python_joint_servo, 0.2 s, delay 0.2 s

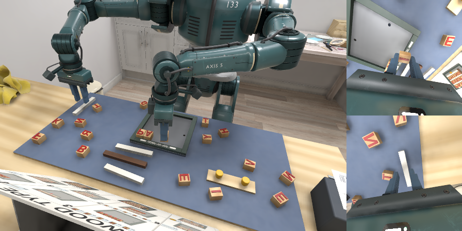R joints 81 78 -93 103 -95 80 25, 405 -424 836, 0 -1 -100, 0 -100 1, 29. L joints 88 0 -96 66 90 -84 -10, 500 -52 859, 0 1 -100, 97 25 0, 29. Torso joints 340. Base. Camera 894 75 1248, -76 -20 -61, -29 96 5
right.servo_j([1.412, 1.370, -1.615, 1.797, -1.652, 1.390, 0.435])
right.gripper.move(0.029)
left.servo_j([1.533, 0.005, -1.681, 1.152, 1.578, -1.459, -0.172])
left.gripper.move(0.029)
torso.move(0.340)
base.move(0.000, 0.000, 0.000)

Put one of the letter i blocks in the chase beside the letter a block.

right.servo_j([1.411, 1.369, -1.616, 1.797, -1.652, 1.388, 0.435])
left.servo_j([1.511, -0.086, -1.682, 1.112, 1.567, -1.449, -0.363])
left.gripper.move(0.023)
